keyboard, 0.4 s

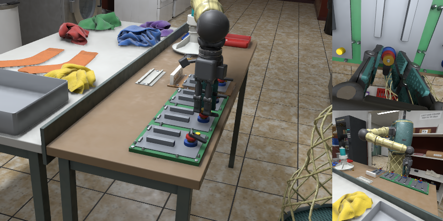R 138 451 1014, 1 100 0, 44 0 90, 29. Camera 515, 2 42 91, 100 -5 0

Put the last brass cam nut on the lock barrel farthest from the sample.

> r4 w1
